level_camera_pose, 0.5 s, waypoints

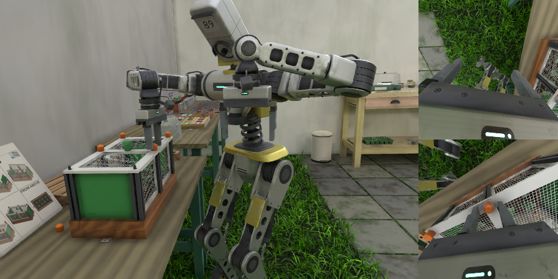R -196 232 943, 0 100 0, -36 0 -93, 42. L 91 165 722, 0 100 0, -93 0 36, 110. Base. Camera 457, -1 23 97, 100 5 0
R451558486500600500464500407042 L523541430500600500407500536110 B500500500

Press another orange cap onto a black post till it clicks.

R451548486500600500464500407042
